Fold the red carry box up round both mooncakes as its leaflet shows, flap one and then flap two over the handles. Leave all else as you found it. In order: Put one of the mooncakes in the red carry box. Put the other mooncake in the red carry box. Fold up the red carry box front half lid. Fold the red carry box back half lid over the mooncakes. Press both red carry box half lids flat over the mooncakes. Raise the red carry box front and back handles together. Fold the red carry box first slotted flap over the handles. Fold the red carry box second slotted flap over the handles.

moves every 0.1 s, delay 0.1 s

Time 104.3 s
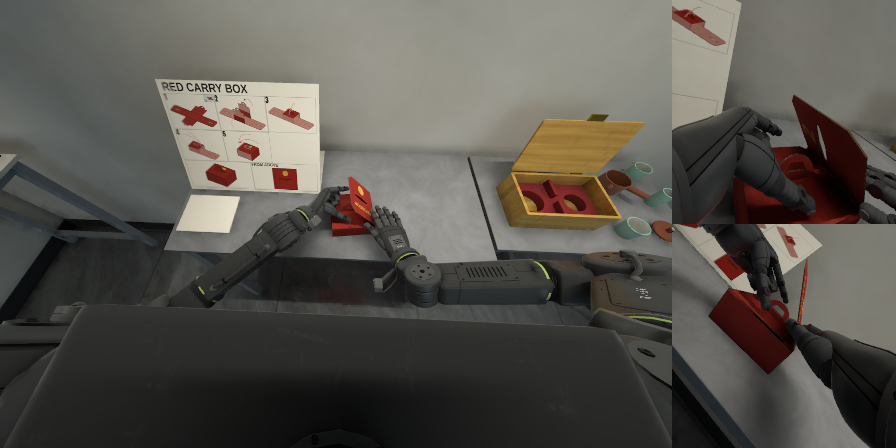C562 R530643312491593536478462590025t547587563i522621580m504629586r485621582l467603571e611587269 L507631334586548515508517402057t512508604i513414605m505463562r492466555l482467550e415617254

Ri501500500 L500498496e501501496
L500498496501498500500e502502495
Ri501500501 L500499495501498500500
L499499495501498501500
Ri501499502 L500498495501498501500
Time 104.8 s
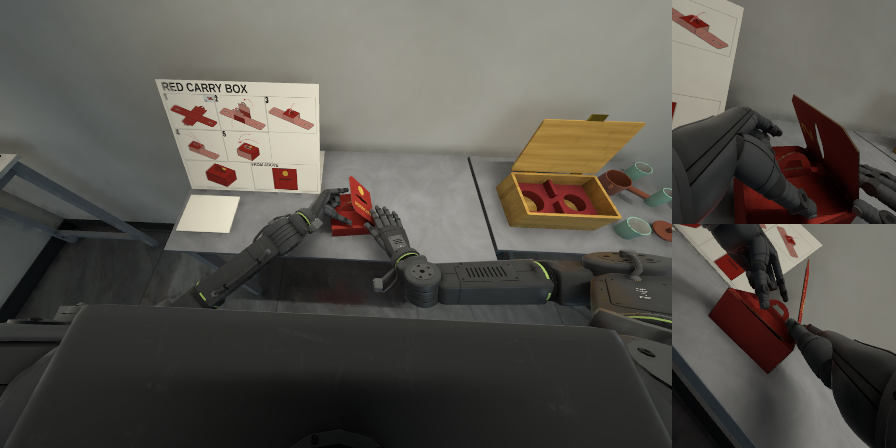C562 R530643312491593536478462590025t547587563i522621580m504629586r485621582l467603571e611587269 L507630332586548518510518402058t512510603i513415605m505463562r492466555l482467550e416618251

Ri501499501 L500499494501498501500
Ri501498502 L500499494501497501500
Ri501498502 L500499494501497500500
Ri501499501 L500499494501497501500
L499499493501497501500
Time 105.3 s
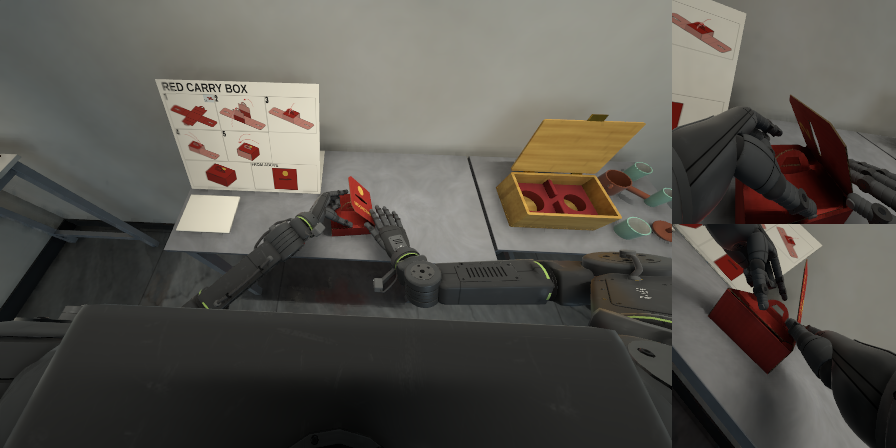C562 R530643312491593537478462590025t547587563i523620582m504629586r485621582l467603571e611587269 L507630330584549521513519403058t512510603i513415605m505463562r492466555l482467550e418620247

L499500493502497501500
L500500493502497501500
L500499493502496501500
L500500492503495502500
L501502490506494503500
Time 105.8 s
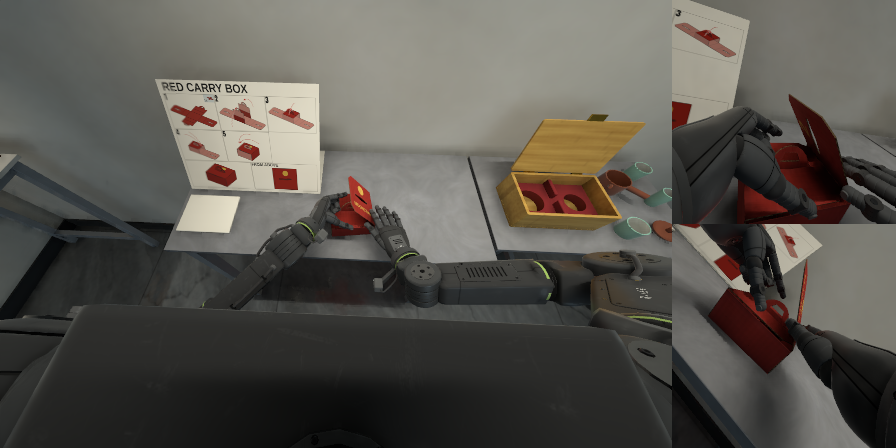C562 R530643312491593537478462590025t547587563i523621581m504629586r485621582l467603571e611587269 L507630328582550527518522404058t512510603i513414605m505463562r492466555l482467550e423622240

L501505489508492504500
L500507491507493504500
L500510493505495504500
L500512497503497502500
L500512499
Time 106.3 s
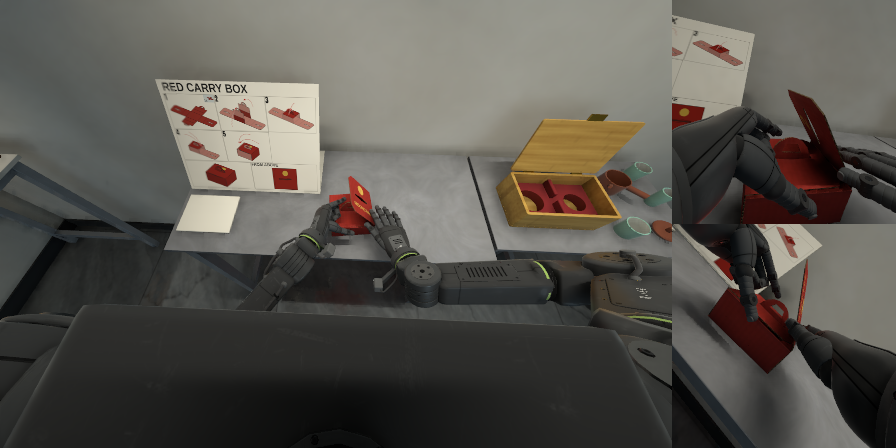C562 R530643312491593537478462590025t547587563i523620581m504629586r485621582l467603571e611587269 L507633325577552538524531408059t512510603i513414605m505463562r492466555l482467550e430624230

L499508499
L499504499
Ri500499500 L500502499500500500500l500500501
hold
hold
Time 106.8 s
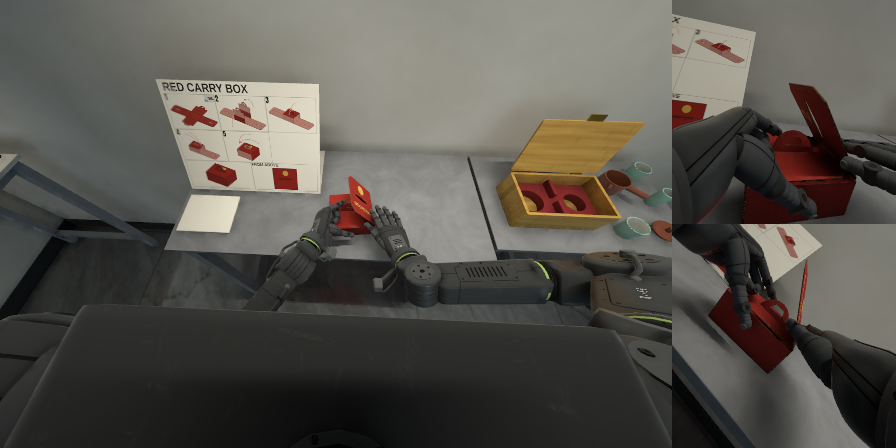C562 R530643312491593537478462590024t547587563i522620581m504629586r485621582l467603571e611587269 L507635325576552539525532409059t512510603i513414605m505463562r492466555l483467549e433624228

Ri501500500
Ri501501500 Lr499501500
Ll499500502
Ri501499501
Lr500500501
Ri501499501
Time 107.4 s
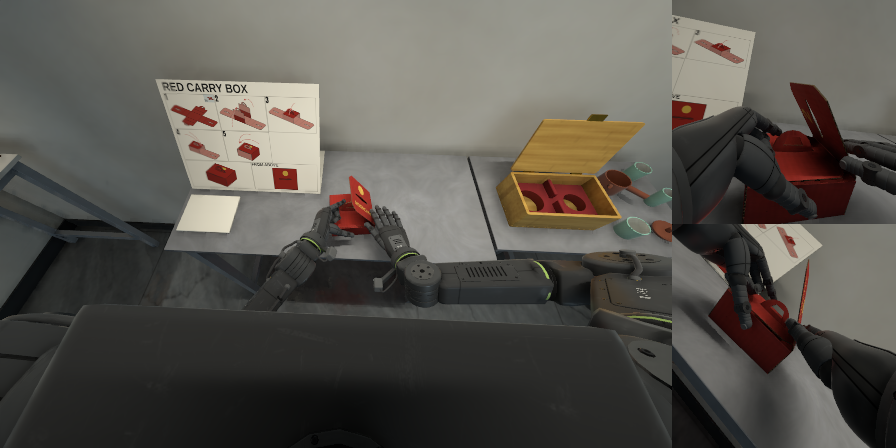C562 R530643312491593537478462590025t547587563i522621581m504629586r485621582l467603571e611587269 L507635325576552539525532409059t512510603i513413605m505463562r491466555l482467550e433624228

Ri501498502
hold
Ll500501501
Ri501498502
hold
hold
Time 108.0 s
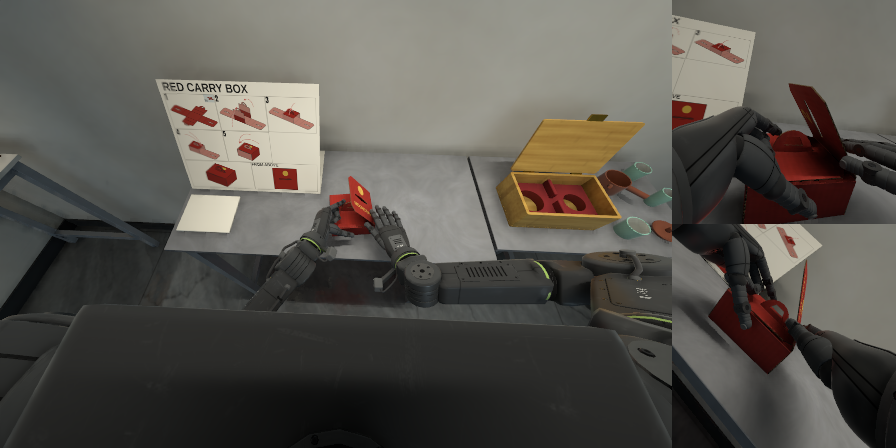C562 R530643312491593537478462590024t547587563i522619582m504629586r485621582l467603571e611587269 L507635325576552539525532409059t512510603i513413604m505463562r491466556l482468550e433624228

Ll500500501
hold
Lr501500500
hold
Ll500500501
Lr500500499
Ll500500501
hold
Lr499500500
hold
Ri500499502
hold
Ri501500501
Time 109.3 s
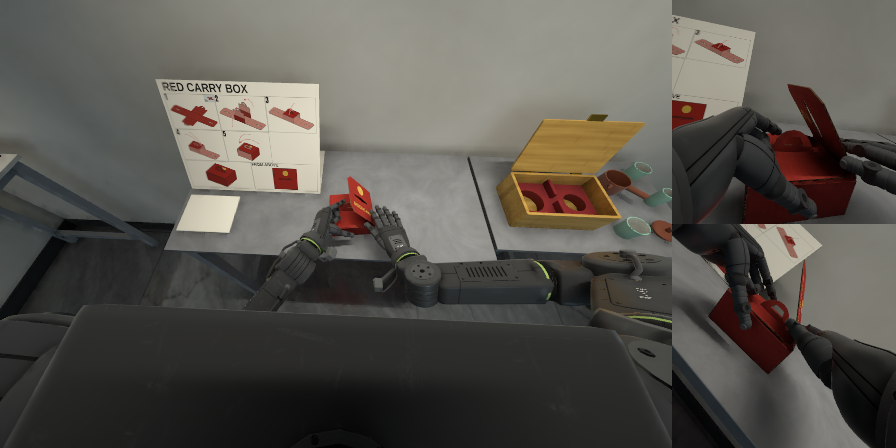C562 R530643312491593537478462590024t547587563i522620582m504629586r485621582l467603571e611587269 L507635325576552539525532409059t512510603i513412604m505463562r492466555l483467550e433624228

Ri501501500
Ri501500501
Ri501497503
hold
Ri501500500 Lr500500501
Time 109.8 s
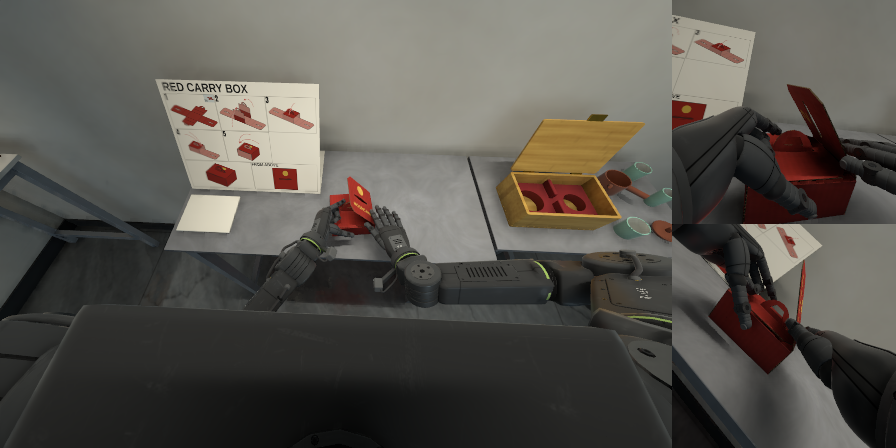C562 R530643312491593537478462590024t547587563i522619583m504629586r485621582l467603571e611587269 L507635325576552539525532409059t512510603i513412604m505463562r492466555l483467550e433624228

Ri501501499
Ri501501499 Ll499500501
Ri501501498
Ri501502498
hold
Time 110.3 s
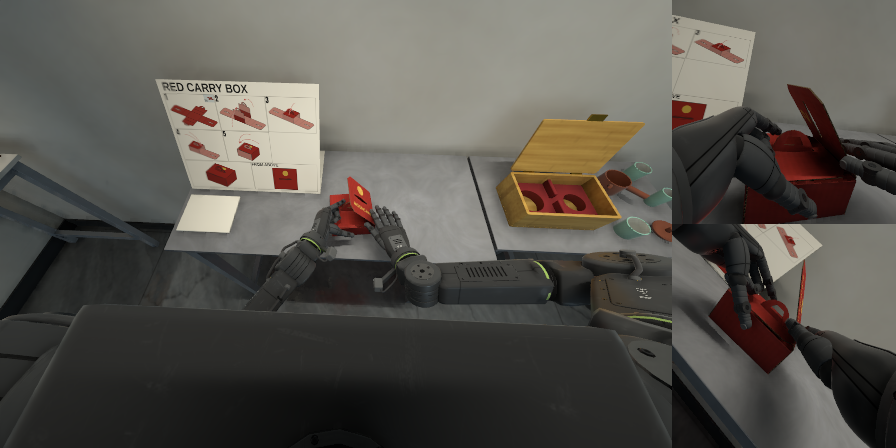C562 R530643312491593537478462590025t547587563i522620582m504629586r485621582l467603571e611587269 L507635325576552539525532409059t512510603i513412604m505463562r492466555l482467550e433624228

Ri501500500
Ri501501499
hold
hold
hold
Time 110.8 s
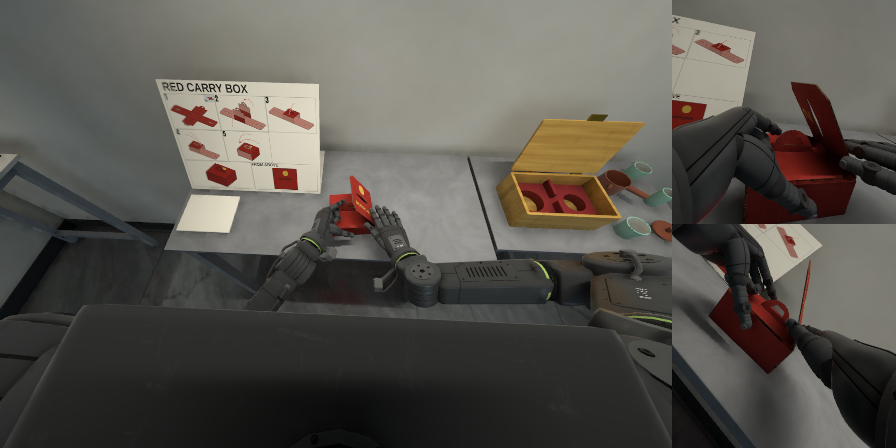C562 R530643312491593537478462590026t547587563i523623579m504629586r485621582l467603571e611587269 L507635325576552539525532409059t512510603i513412604m505463562r492466555l482467550e433624228

Ri501499501
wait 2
Ri501499501
Ri501498502 Ll500499500
Ri501497503
hold
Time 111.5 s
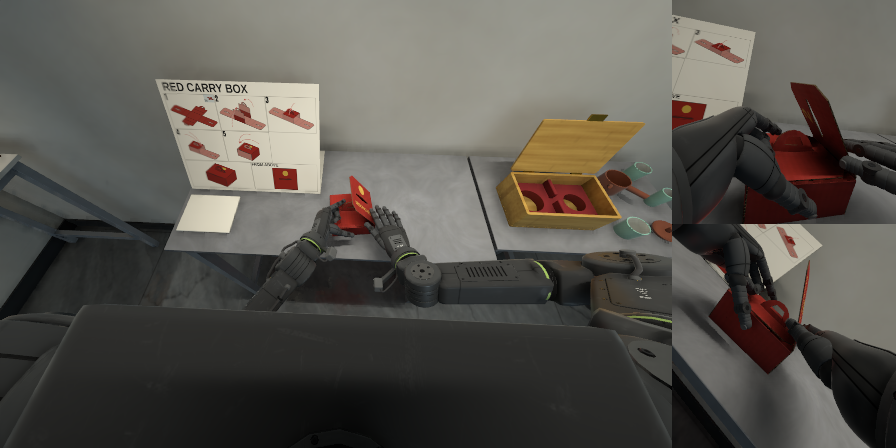C562 R530643312491593537478462590025t547587563i523622580m504629586r485621582l467603571e611587269 L507635325576552539525532409059t512510603i513412604m505463562r492466555l482467550e433624228

Ri500497503 Ll501500500
hold
hold
Ll500501501
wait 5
Ri501499502
Ll501500500
hold
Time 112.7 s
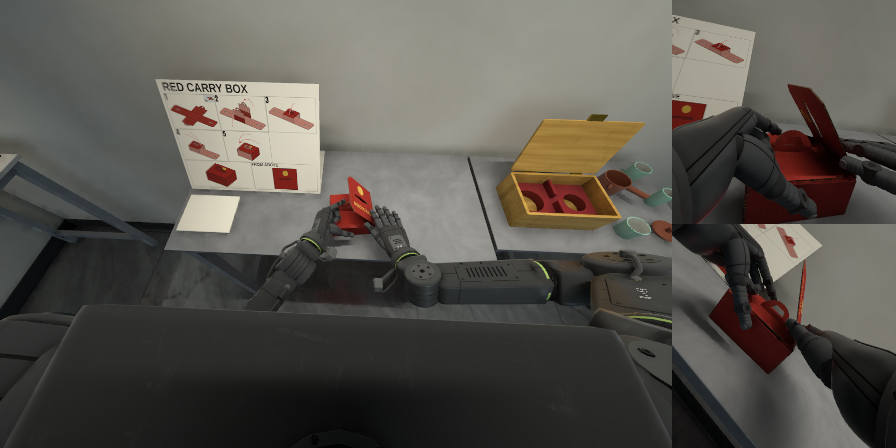C562 R530643312491593537478462590024t547587563i522620582m504629586r485621582l467603571e611587269 L507635325576552539525532409059t512510603i513412604m505463562r492466555l482467550e433624228

hold
Ri501499501
hold
hold
hold
Ri501500500 Ll500501500
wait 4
Ri500500499
hold
hold
Ri500499501
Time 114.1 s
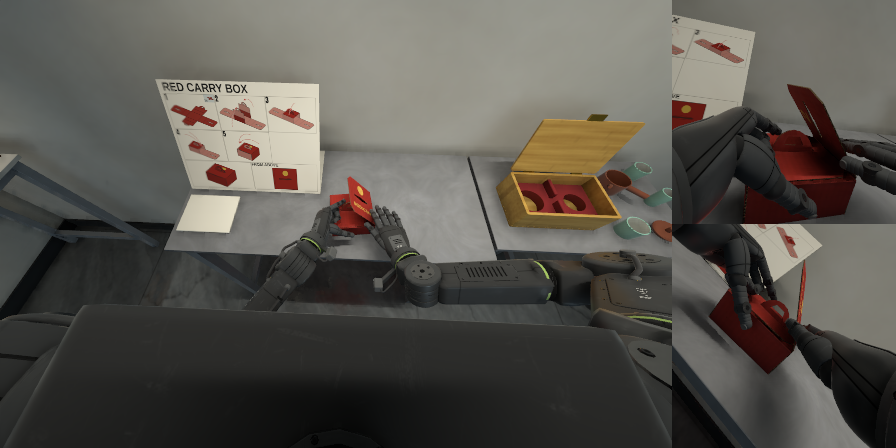C562 R530643312491593537478462590025t547587563i522620581m504629586r485621582l467603571e611587269 L507635325576552539525532409059t512510603i513412604m505463562r492466555l483468550e433624228

Ll499500500
hold
Ri501499502
hold
Lr499500501
Ri501500500
Ll501499500
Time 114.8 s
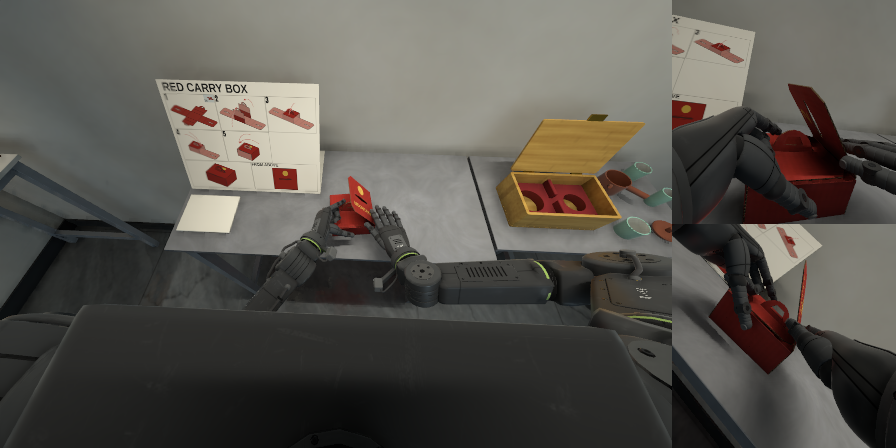C562 R530643312491593537478462590025t547587563i522620582m504629586r485621582l467603571e611587269 L507635325576552539525532409059t512510603i513412604m505463562r491466555l481468550e433624228

Ri502500500
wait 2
Lr500500501
Ll501500501
Lt500491501i500504501r501500500
Lt500486501i500510501
Lt500487501i500512501
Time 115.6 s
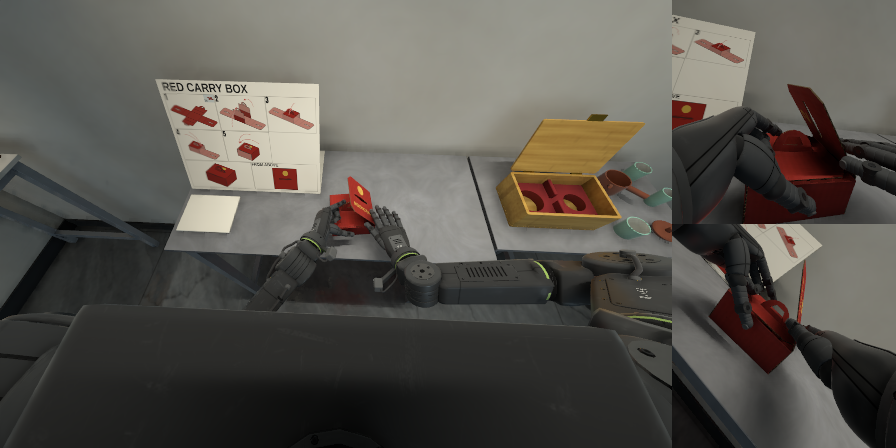C562 R530643312491593537478462590025t547587563i523621581m504629586r485621582l467603571e611587269 L507635325576552539525532409053t512505604i513416605m505463562r492466555l483467550e433624228

Ri501500500 Lt500498501i500502501l499500500
Lt500496502i500506502m500500498r500500499l500500498
Lt501490502i501513503m500500497r500500498
Lt501488501i501515502l501500498
L500501499i501513502m500500497r500500498l501500498
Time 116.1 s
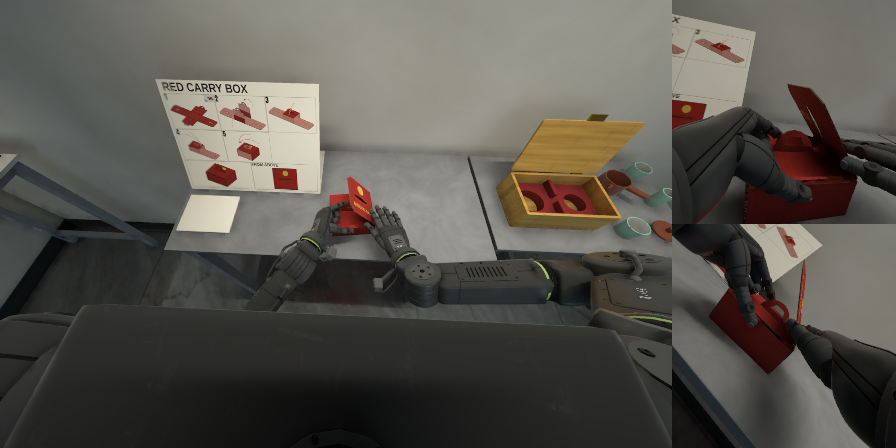C562 R530643312491593537478462590025t547587563i523621581m504629586r485621582l467603571e611587269 L507635325576552539525532409044t513498606i512419606m505463560r492466554l482467548e433624228

Lr500500498
Lt499489500m500500497r499500498l500500498
Lr499500498l500500498
Lm500500497r500500498
L500500500
Lm500500498r500499498l500500498
hold
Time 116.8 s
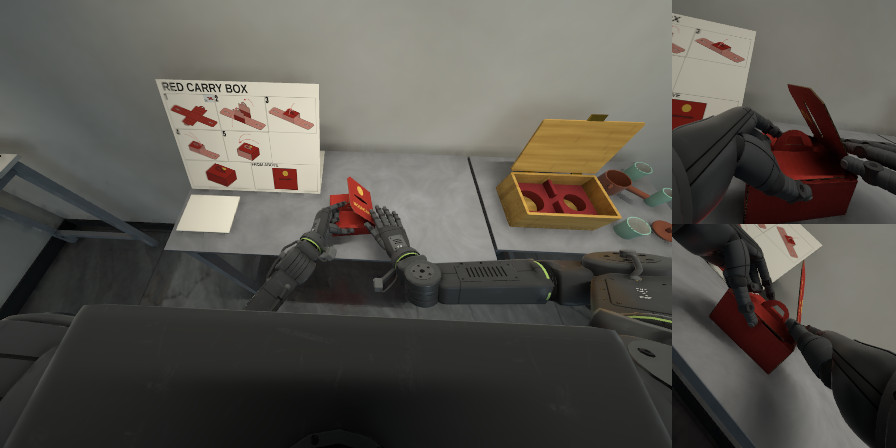C562 R530643312491593537478462590025t547587563i523621581m504629586r485621582l467603571e611587269 L507635325576552539525532409043t513498606i513419606m505463554r492466549l482467544e433624228

L501500500
Ri500499500 Li501513501m500499499r500499498l500499499
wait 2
Ri501500500 Lt498487500r500499499l500499500
Ri501501499
hold
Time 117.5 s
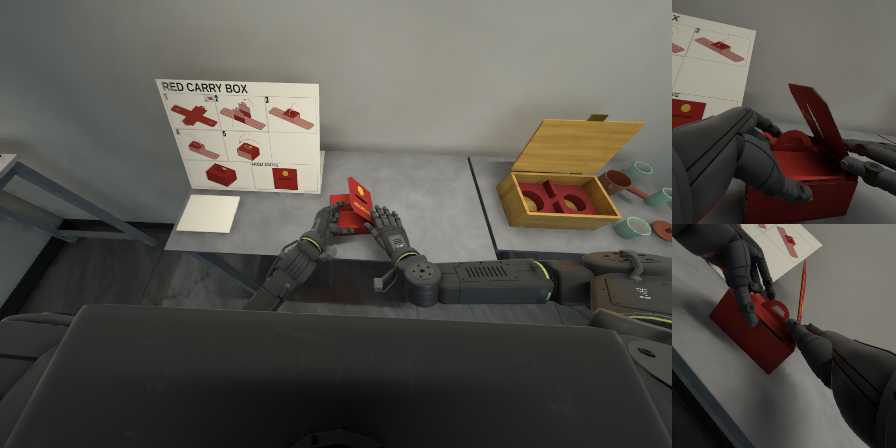C562 R530643312491593536478462590025t547587563i522620581m504629586r485621582l467603571e611587269 L507635325576552539525531408044t513498605i513421606m505462553r492464547l482466543e433624228

hold
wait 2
Li503497499
hold
Li503499500
Ri501498503 Lt499491500i502503501
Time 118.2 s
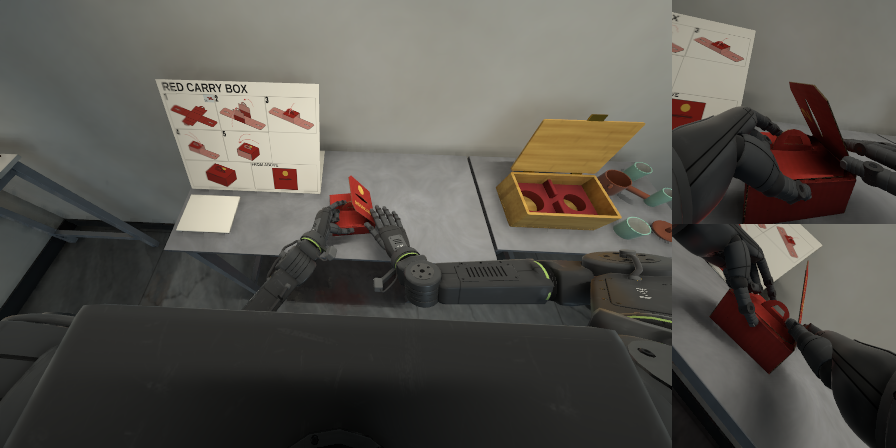C562 R530643312491593536478462590025t547587563i522622579m504629586r485621582l467603571e611587269 L507635325576552538525531408044t513496605i514416605m505462553r492464547l482465543e433624228

hold
hold
Ri501498502
hold
hold
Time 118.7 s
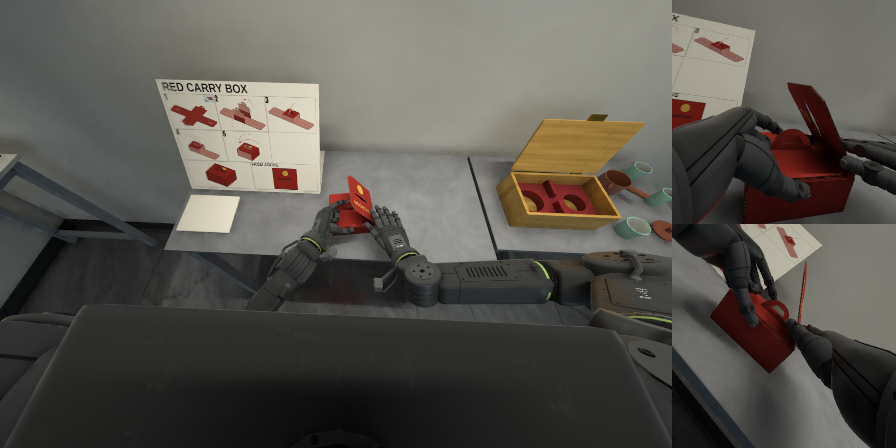C562 R530643312491593537478462590025t547587563i522621581m504629586r485621582l467603571e611587269 L507635325576552539525531408043t513495605i515415605m505462553r492464547l482465543e433624228

Ri501499502 Li501503501
Ri501498502 Li502502500
Ri501498502 L499500500i502501500
Li503500500
Ri501499501 Li502500500
L499501499
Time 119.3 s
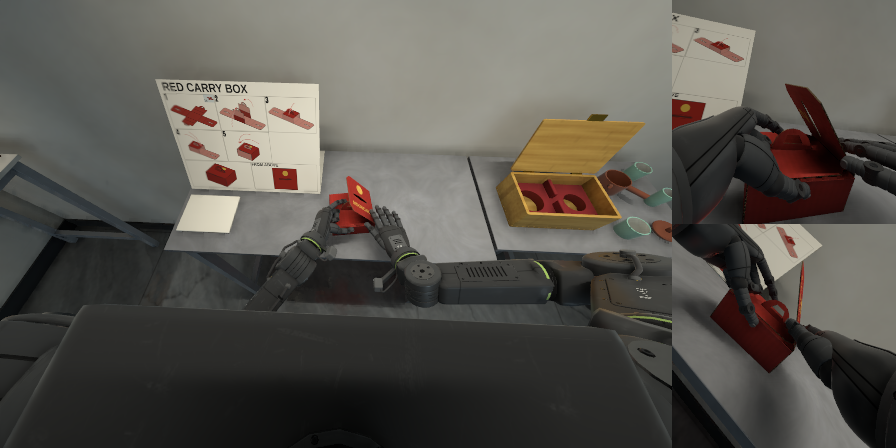C562 R530643312491593537478462590024t547587563i523620582m504629586r485621582l467603571e611587269 L507635326576552539525532408044t513495605i517414604m505462553r492464547l482465543e433624228

Ri501500501
hold
hold
Lt500501500i496511502m500501509r500502508l501502507
Ri501499500 L499500500t500489499i496523502m500501507r500502506l501502506
Ri500497503 Lt501476497i498534500m500500503r500501503l500501502
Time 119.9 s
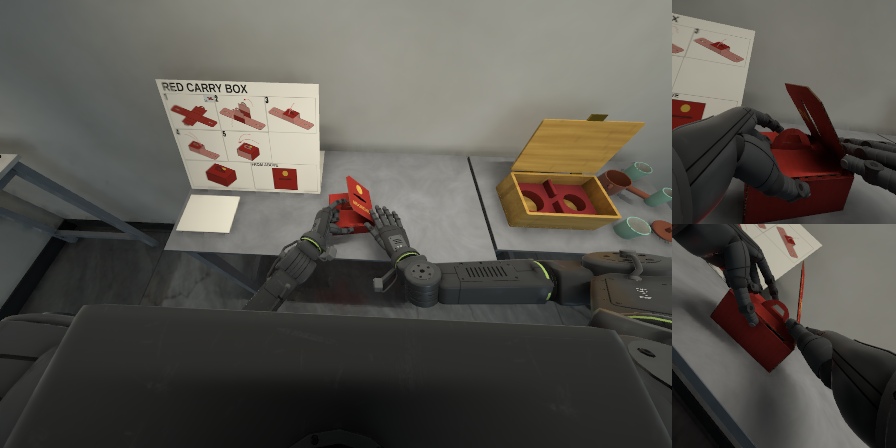C562 R530643312491593537478462590025t547587563i523620582m504629586r485621582l467603571e611587269 L507635325576552539525532408043t513495605i516414604m505463555r492465548l482466544e433624228

Ri501500499 L500501500t501470496i501535499m500500497r500499498l500500498
Lt501469495i502533498r500500498
Lt500469495m500500497r500500498l501499498
Ri501502496 L500500500r500500498l501499498
Ri501502496 Lt499469495m500500498
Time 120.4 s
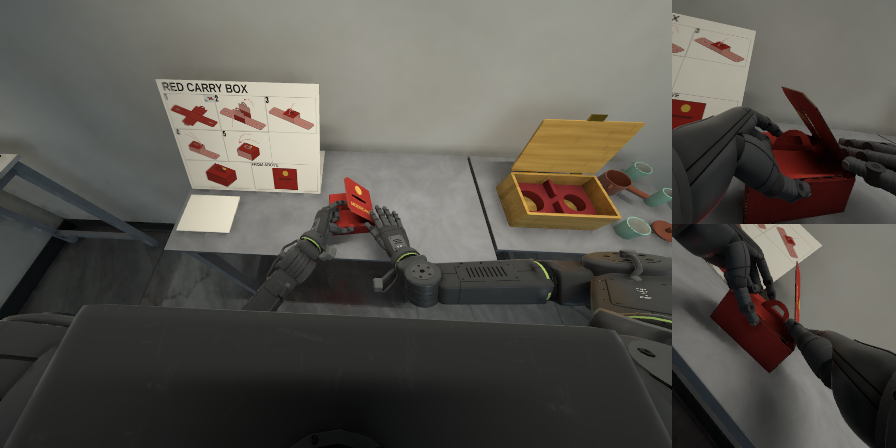C562 R530643312491593537478462590024t547587563i522619584m504629586r485621582l467603571e611587269 L507635326576552539525532408039t513494605i514421605m505463556r492466550l482467546e433624229

Ri501502496 Lt500468490i502527493m500500498r500499498l500500498
Ri501502496 Lt502477494i501519495
Ri501501496 Lt502484496i501514497m500499498l500499499
Ri501501496 Lt502490498i500511498r499499499
Ri501499498 Lt501493499i500509499l500499500
